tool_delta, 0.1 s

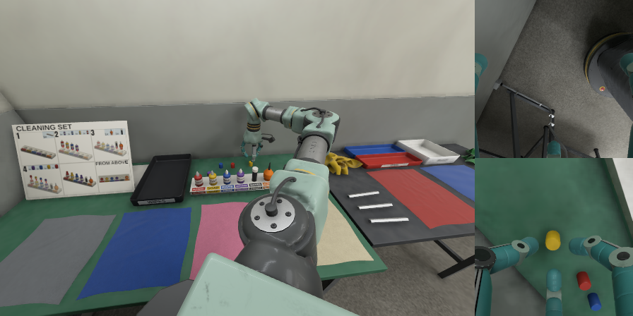R 73 458 654, 0 100 0, -82 0 -58, 38, tips 0 -27 146, 23 14 146, -23 13 147. L -586 281 -217, 0 100 0, 36 0 93, 142, tips 0 82 147, 71 -41 147, -71 -41 147. Base. Head -69 35. Camera 520, 0 58 81, 100 0 0

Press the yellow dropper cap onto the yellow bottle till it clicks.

R499500509500500500501t500500501i500500500m500500500 L500500500500500500500 B500500500 E500500
